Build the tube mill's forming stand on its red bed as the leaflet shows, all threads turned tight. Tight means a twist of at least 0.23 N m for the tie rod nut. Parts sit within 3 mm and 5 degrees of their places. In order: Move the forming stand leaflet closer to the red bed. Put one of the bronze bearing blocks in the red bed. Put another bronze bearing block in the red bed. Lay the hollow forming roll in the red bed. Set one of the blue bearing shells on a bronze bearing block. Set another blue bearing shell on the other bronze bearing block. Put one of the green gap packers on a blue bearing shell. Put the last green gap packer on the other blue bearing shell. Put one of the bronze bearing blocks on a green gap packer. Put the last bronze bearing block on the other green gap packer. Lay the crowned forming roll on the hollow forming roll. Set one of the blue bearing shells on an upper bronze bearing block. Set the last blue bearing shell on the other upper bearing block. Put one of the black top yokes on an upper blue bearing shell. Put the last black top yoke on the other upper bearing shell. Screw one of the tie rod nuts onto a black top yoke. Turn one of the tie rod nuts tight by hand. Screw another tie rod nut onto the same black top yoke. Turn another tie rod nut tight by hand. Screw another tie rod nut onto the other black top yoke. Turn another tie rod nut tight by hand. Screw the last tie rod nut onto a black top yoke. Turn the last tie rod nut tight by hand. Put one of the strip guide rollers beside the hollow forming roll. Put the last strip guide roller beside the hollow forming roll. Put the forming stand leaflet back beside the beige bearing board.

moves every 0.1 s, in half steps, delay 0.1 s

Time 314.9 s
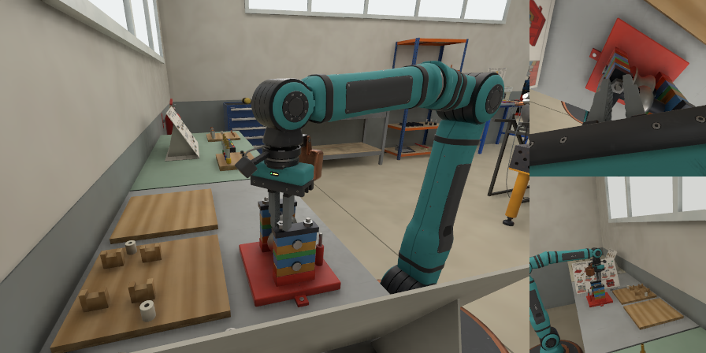C519 R507569369500600500417500556016

hold
hold
R503498501501478502500
R502498503501438502500
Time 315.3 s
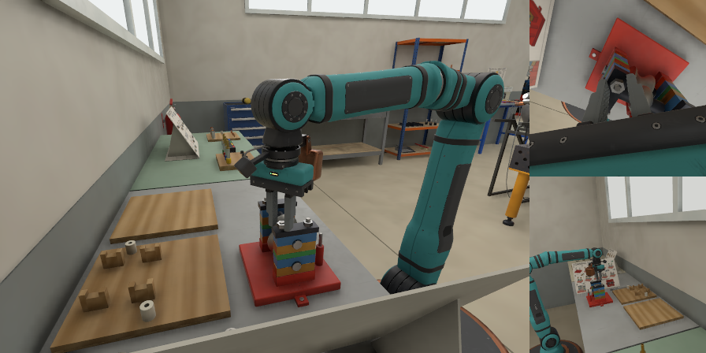C519 R507569369501600500417501556025

R502498503500402500500
R502498504500380500500
R502498501500370500500
R502498502500366500500
